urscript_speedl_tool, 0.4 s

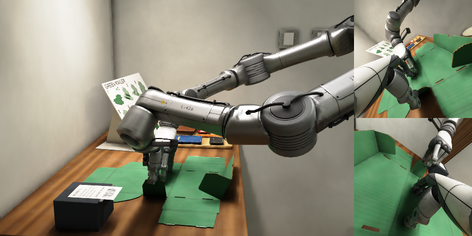R -37 445 1172, -2 100 -1, -33 -1 -95, 79, tips 11 4 134, 25 99 135, 6 99 136, -11 100 131. L -59 394 1022, 3 98 22, -13 22 -97, 26, tips 15 -22 121, 17 -82 123, 7 -47 80, -11 -44 71. Base. Camera 463, 0 22 98, 100 1 0

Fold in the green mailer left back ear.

speedl(in_tool([0.000, -0.001, 0.000, 0.00, 0.00, 0.00]), a=5) # right
rq_move(97) # right
set_thumb([0.000, 0.000, 0.000]) # right
set_index([0.000, 0.000, 0.000]) # right
set_middle([0.000, 0.000, 0.000]) # right
set_ring([0.000, 0.000, 0.000]) # right
speedl(in_tool([-0.004, 0.066, -0.046, 0.02, -0.01, 0.00]), a=5) # left
rq_move(196) # left
set_thumb([-0.002, 0.014, 0.002]) # left
set_index([0.000, 0.000, 0.000]) # left
set_middle([0.000, 0.000, 0.000]) # left
set_ring([0.000, 0.000, 0.000]) # left
set_base([0.000, 0.000, -0.002])
